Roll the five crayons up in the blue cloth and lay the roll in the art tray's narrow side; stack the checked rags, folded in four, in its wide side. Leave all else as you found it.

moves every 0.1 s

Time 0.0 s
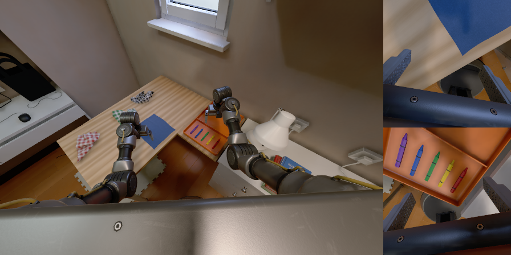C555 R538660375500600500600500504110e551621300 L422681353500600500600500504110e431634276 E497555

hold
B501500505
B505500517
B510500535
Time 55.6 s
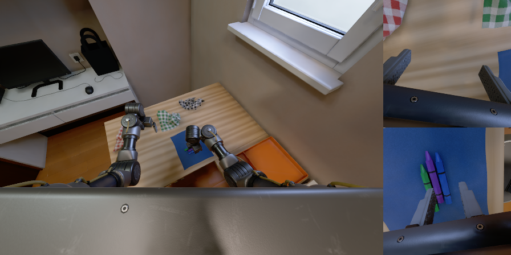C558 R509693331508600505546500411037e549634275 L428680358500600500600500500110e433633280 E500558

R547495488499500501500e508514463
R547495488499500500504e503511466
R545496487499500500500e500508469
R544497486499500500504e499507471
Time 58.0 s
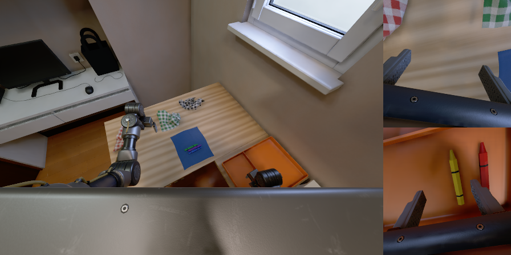C558 R586695279509599505546500411072e555636206 L428680358500600500600500500110e433633281 E500558

R515507475e523489470
R511505483501500498500e524490476
R505503492e516494487
Re506498495
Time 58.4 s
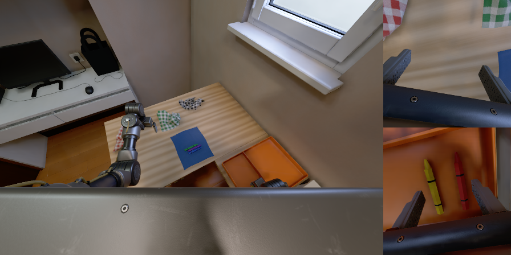C558 R592697270512599506546500411075e563632197 L428680358500600500600500500110e433633281 E500558

hold
hold
hold
R500503500
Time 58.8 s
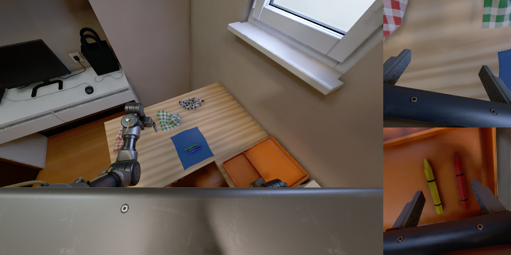C558 R592697270512599506546500411075e563632196 L428680358500600500600500500110e433633280 E500558

R500506501
R501510501
R500513500e534494495
R500512499e531494496
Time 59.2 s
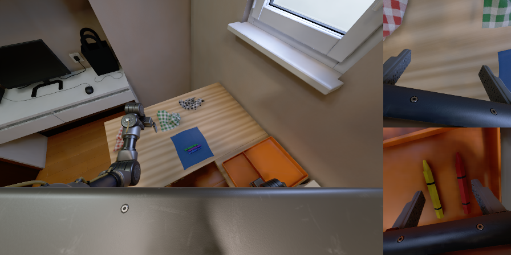C558 R592701270513599506546500411075e574630194 L428680358500600500600500500110e433633280 E500558

R500509499e521496498
Re509498499
R499502500
hold
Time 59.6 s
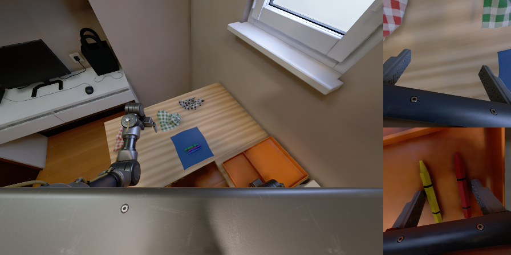C558 R592704270513599506546500411075e580629194 L428680358500600500600500500110e433633280 E500558

R500500500500500500497
hold
R500500500500500500497
hold
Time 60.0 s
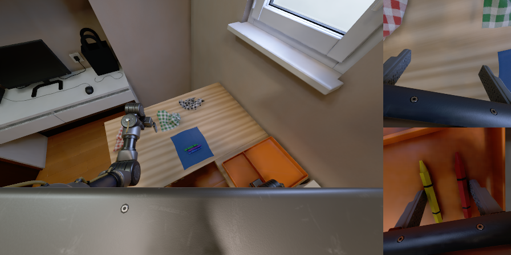C558 R592704270513599506546500411070e580629194 L428680358500600500600500500110e433633280 E500558

R500500500500500500497
hold
hold
R500500500500500500497
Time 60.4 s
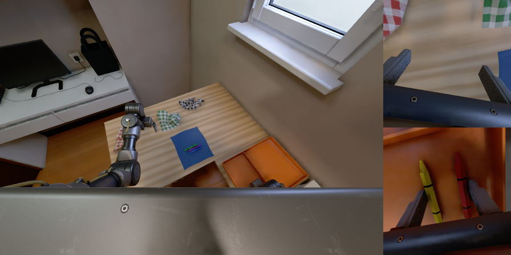C558 R592704270513599506546500411067e580629194 L428680358500600500600500500110e433633280 E500558

hold
R500500500500500500497
hold
R500500500500500500497
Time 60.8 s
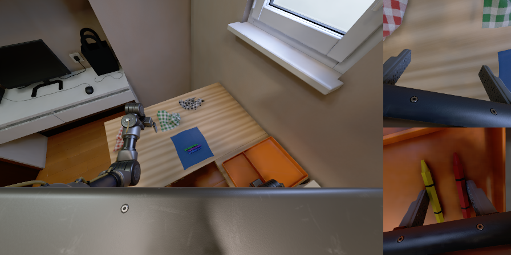C558 R592704270513599506546500411061e580629194 L428680358500600500600500500110e433633280 E500558

hold
R500500500500500500497
hold
R500500500500500500497
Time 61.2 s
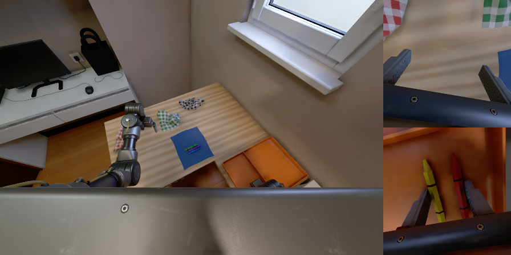C558 R592704270513599506546500411055e580629194 L428680358500600500600500500110e433633280 E500558

hold
R500500500500500500497
hold
R500500500500500500497
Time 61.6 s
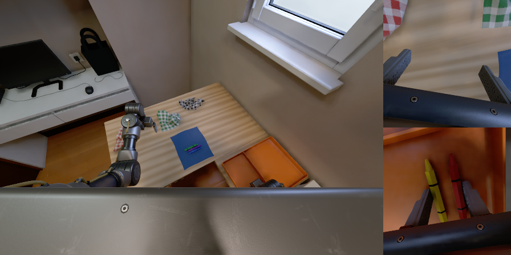C558 R592704270513599506546500411049e580629194 L428680358500600500600500500110e433633280 E500558

hold
R500500500500500500497
hold
R500499500500500500497
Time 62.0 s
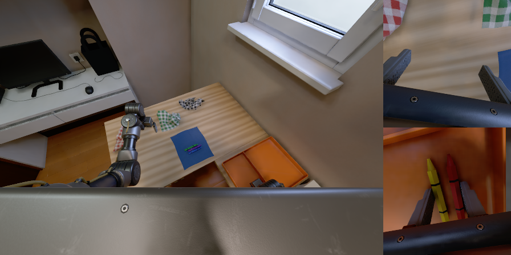C558 R592704270513599506546500411043e580629194 L428680358500600500600500500110e433633280 E500558

hold
R500500500500500500497
hold
R500500500500500500497
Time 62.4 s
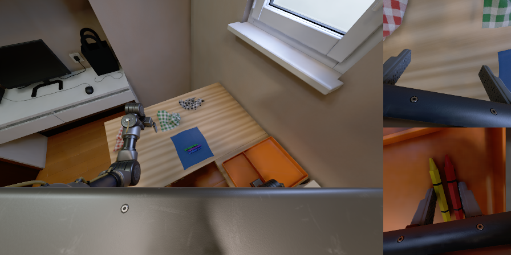C558 R592704270513599506546500411037e580629194 L428680358500600500600500500110e433633280 E500558

hold
R500500500500500500497
hold
R500500500500500500497
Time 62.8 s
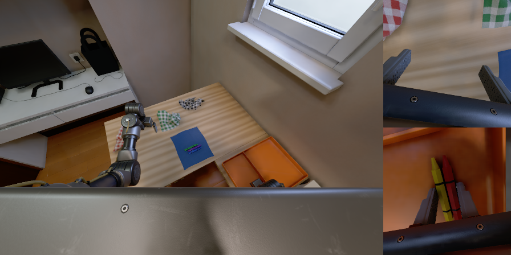C558 R592704270513599506546500411031e580629194 L428680358500600500600500500110e433633280 E500558

hold
R500500500500500500497
hold
R500500500500500500497
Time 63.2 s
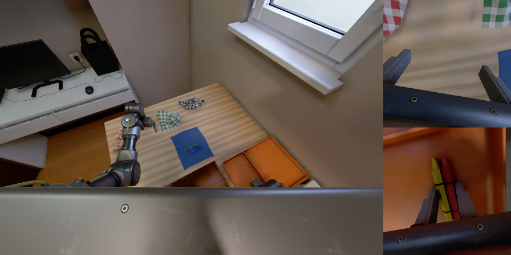C558 R592704270512599506546500411028e580629194 L428680358500600500600500500110e433633280 E500558

hold
R500499499500500500497
hold
hold
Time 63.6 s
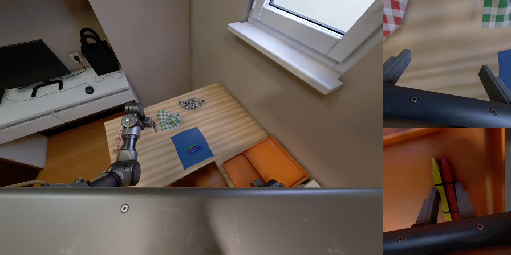C558 R592704270512599506546500411027e580629194 L428680358500600500600500500110e433633280 E500558

R500500500500500500497
hold
hold
hold
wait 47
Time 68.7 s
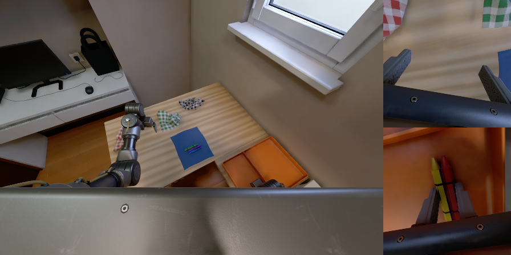C558 R592704270512599506546500411027e580629194 L428680358500600500600500500110e433633280 E500558

hold
hold
hold
hold
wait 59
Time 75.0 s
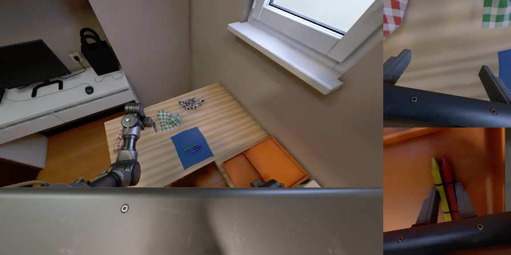C558 R592704270512599506546500411026e580629194 L428680358500600500600500500110e433633280 E500558

hold
hold
hold
hold
hold
hold
hold
hold
hold
hold
hold
hold
R500500500500500500497
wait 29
R499497501
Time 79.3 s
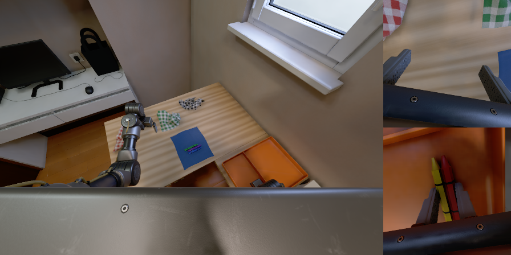C558 R592704270512599506546500411026e580629194 L428680358500600500600500500110e433633280 E500558

R499494502
R498490503
R497486504
R496484506
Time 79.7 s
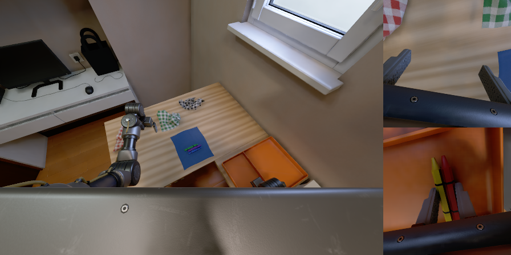C558 R591699271512599506546500411026e572631195 L428680358500600500600500500110e433633280 E500558

R496483507
R495485508
R494488509
R491491515500500501500
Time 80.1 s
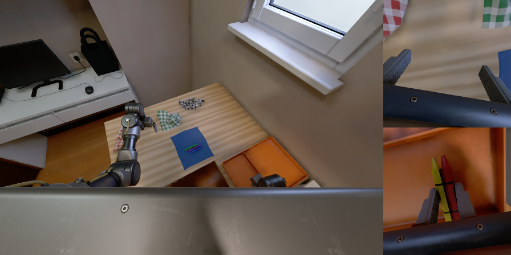C558 R589694275512599506546500411026e558634201 L428680358500600500600500500110e433633280 E500558

R488493522499500502500
R481495531498500503500e488511534
R477496537498500503500e495511537
R474496540498500503500
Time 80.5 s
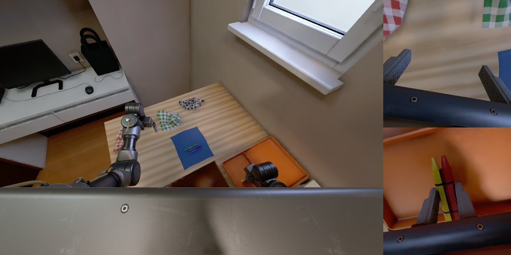C558 R581692288508600504546500411026e552638214 L428680358500600500600500500110e433633280 E500558

R475496539
R475498534499500502500
R476498530
R474498528
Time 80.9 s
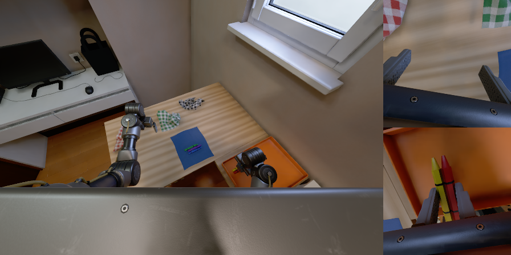C558 R571691302506600503546500411026e555641226 L428680358500600500600500500110e433633280 E500558

R473498526
R471499524
R471499523
R470499522
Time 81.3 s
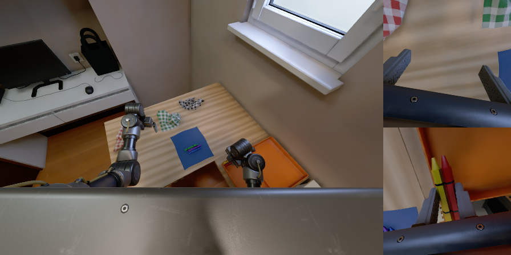C558 R559690311506600503546500411026e558642235 L428680358500600500600500500110e433633280 E500558

R469499522
R469499521
R468499520
R466500521501500500500
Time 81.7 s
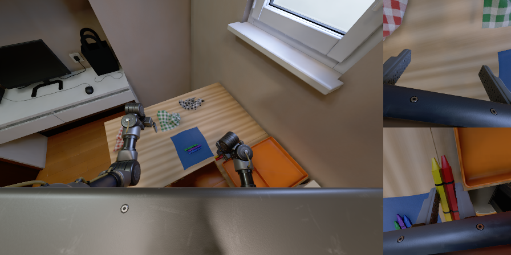C558 R548690319506600503546500411026e559642245 L428680358500600500600500500110e433633280 E500558

R465501521501500499500
R463502522501500499500
R461503522501500499500
R460503521501500498500
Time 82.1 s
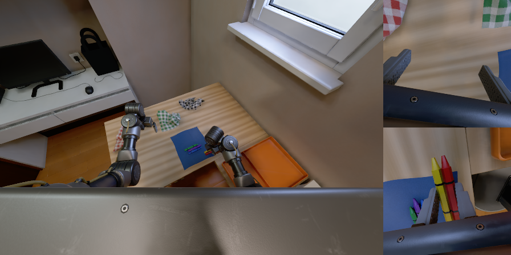C558 R531691329509600504545500411026e559640258 L428680358500600500600500500110e433633280 E500558

R460504519501500498500
R462504517502500499500
R466505514501500499500
R470505511501500499500
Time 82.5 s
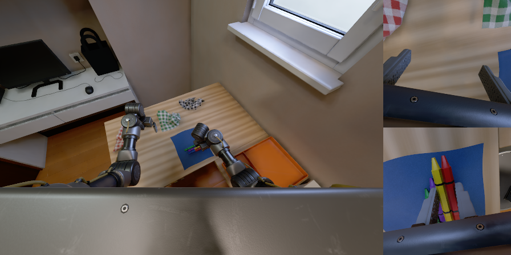C558 R518693335512599505545500411026e556636271 L428680358500600500600500500110e433633280 E500558

R474505507501500499500
R479506503
R482507501
R485507500e493494510
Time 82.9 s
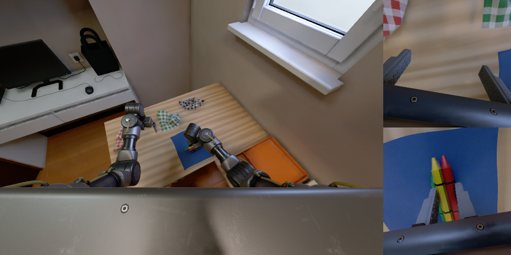C558 R508696337513599506545500411026e552633277 L428680358500600500600500500110e433633280 E500558

R487507500
R491506499
R493505500
hold
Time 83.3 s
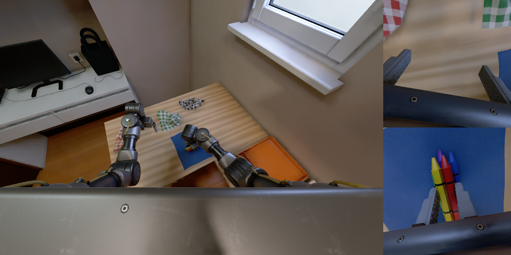C558 R504699337513599506545500411026e550632280 L428680358500600500600500500110e433633280 E500558

hold
hold
hold
hold
hold
R500500499
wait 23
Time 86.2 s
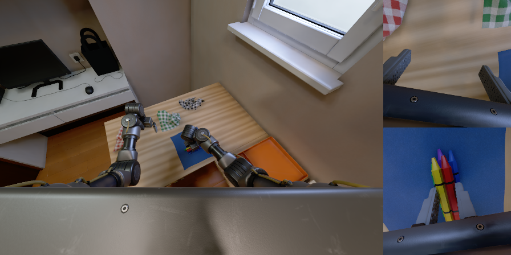C558 R504699337512599506545500411026e550632280 L428680358500600500600500500110e433633280 E500558

R500501500
R500503500
R500505500
R500507500
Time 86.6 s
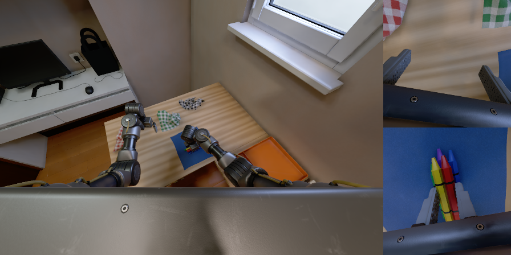C558 R504700337512599506545500411026e550631280 L428680358500600500600500500110e433633280 E500558

R501506500
R501504500500500500510
R500502500
hold
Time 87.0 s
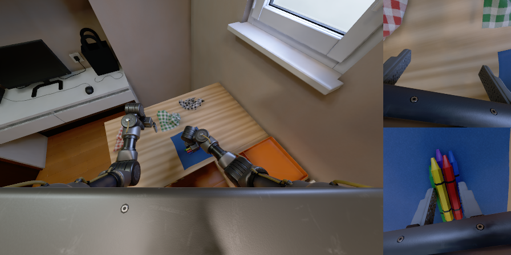C558 R504702337512599506545500411036e550631281 L428680358500600500600500500110e433633280 E500558

hold
hold
hold
hold
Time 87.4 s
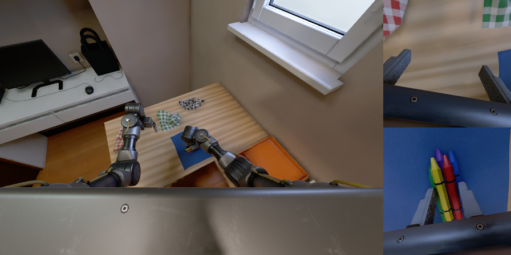C558 R504702337512599506545500411036e550631281 L428680358500600500600500500110e433633280 E500558

hold
R500496500 L502503497500500500497
R500493500 L504506494500500500493
R500489500 L506511489
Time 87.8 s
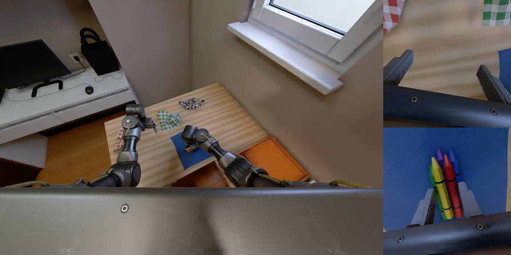C558 R504700337512599506545500411036e550631280 L429681356500600500600500500103e434633279 E500558

R501487499 L508514486500500500497
R502487499 L510515484
R502490500 L512514482500500500492
R505494500499500501500 L513512481500503500500
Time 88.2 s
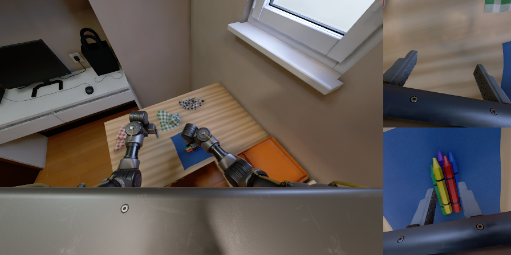C558 R505695337512599506545500411036e550632278 L433688349500600500600500499092e435636273 E500558

R510498500499500502497 L515511479500507500492
R518500498499500503500 L517510477500511500500
R524500498498500504500 L520509475500513500492
R529500497498500504500 L521508473500514500500
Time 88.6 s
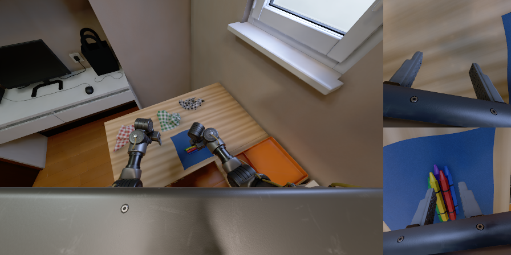C558 R511695336508600504545500411036e552635274 L439691341500600500599500486076e437639263 E500558

R531500497498500504500 L523508472500515500492
R530500496498500503500 L523508472500515500500
R528500496498500503500 L524507473500515499492
R523501495498500503500 L523506475500515499500
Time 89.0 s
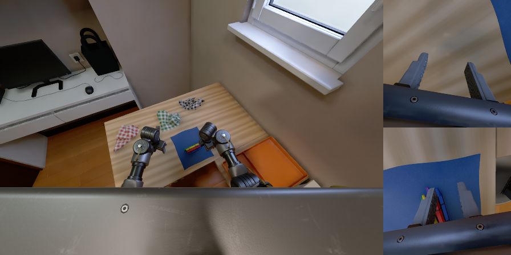C558 R524695335502600501545500411033e555637267 L450695328500600500593500463060e438641253 E500558

R517501494498500503500 L523506477500515500495
R511500494 L524505479500516500500
R506501494 L525504480500516500496
R504501495 L528503481500516500500
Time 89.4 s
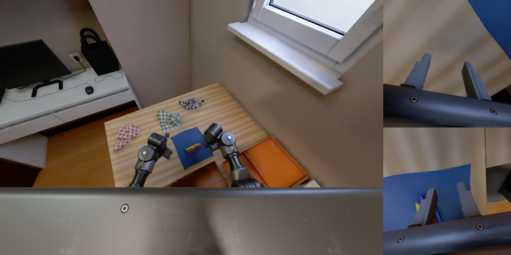C558 R529695332500600500545500411033e555639263 L460697320500600501583501444051e439642246 E500558

R504502495 L530503483500516500495
R504503495 L532503483499516500500
R504504495 L532503485499516500495
R503504495 L532502486500516499500
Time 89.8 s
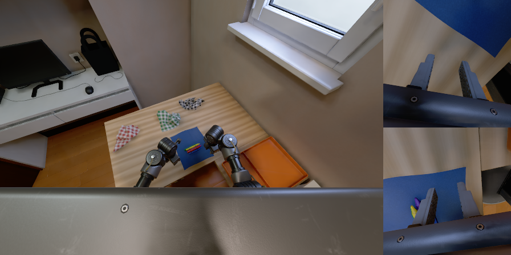C558 R530696331500600500545500411033e556639261 L471698314499600500570500428041e439642244 E500558

R503505496 L531502488500515499496
R503505497 L529502489500514500500
R503505497 L526503492500513500495
R501505497 L521503494500512500500
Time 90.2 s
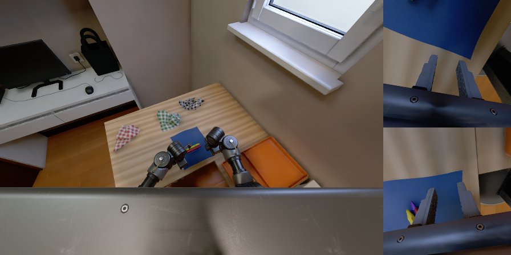C558 R531698329500600500545500411033e558640260 L483699310500600500554501416032e441642245 E500558

R501505497 L518503497500510499500
R501505498 L514504499500506499500
R501506498 L511506500
R501507498 L510506500
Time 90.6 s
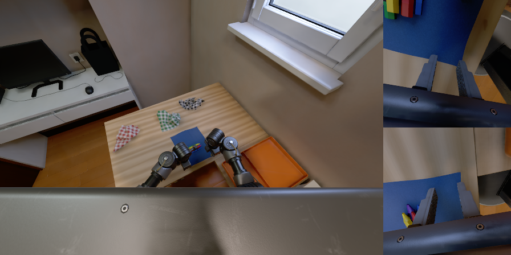C558 R532701328500600500545500411033e559640259 L489701309500600500545500411032e442642248 E500558

R501507499 L508507500
R500505499e505500504 L506505501
R500503499 L504504501
R500502500 L502502500
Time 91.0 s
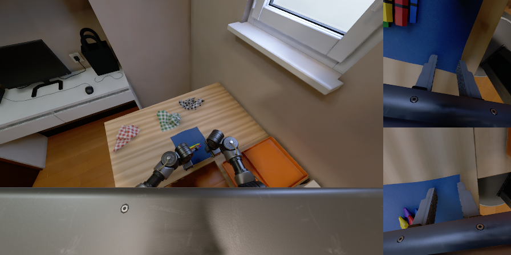C558 R532703328500600500545500411033e561640260 L492703309500600500545500411032e443641250 E500558

hold
hold
hold
R500502500 L500502500
R500505500 L500505500
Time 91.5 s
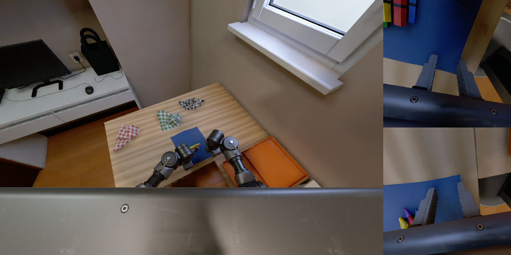C558 R532703328500600500545500411033e561640260 L492703309500600500545500411032e443641250 E500558

R500506500 L500507500
R500506500 L500506500
L500503500
hold
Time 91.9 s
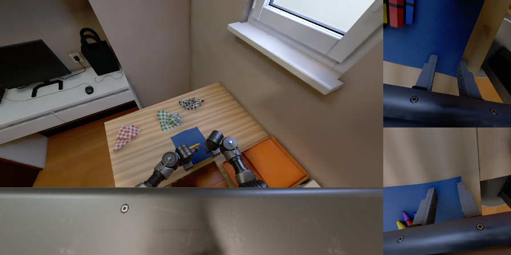C558 R532705328500600500546500411033e562640261 L492705309500600500545500411032e442641250 E500558

R500501500500500500497
hold
hold
hold
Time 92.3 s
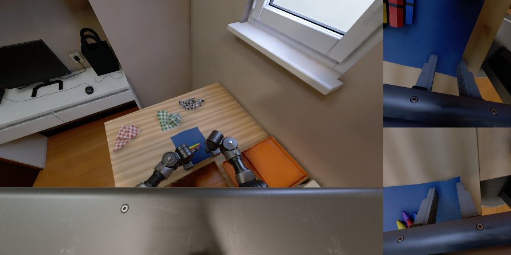C558 R532705328500600500546500411030e562640261 L492705309500600500545500411032e442641251 E500558

hold
hold
R500502500 L500502500
hold
R500503499 L500503500
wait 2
R500502500 L500502500
R500501500500500500494 L500501500500500500492
L500501501
R500501501500500500490 L500501501500500500490
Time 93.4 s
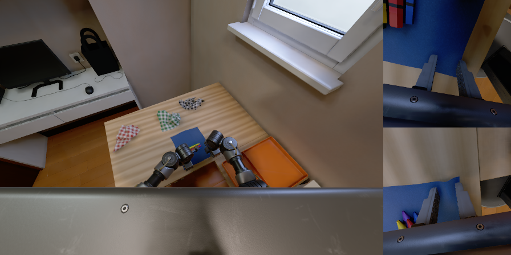C558 R532705328500600500546500411027e563640261 L492705309500600500545500411032e442641251 E500558

L499501502
R499501502500500500493 L498501503500500500490
R498501503 L498501504500500500490
R498501504500500500496 L498501504500500500497
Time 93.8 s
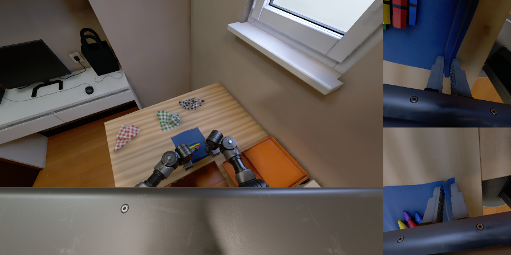C558 R531705329500600500546500411014e562639262 L491705310500600500545500411012e443641251 E500558

R498501504 L498501504
R498501504500500500497 L498501504500500500497
R498501504 L498501504
R498501504 L498501504
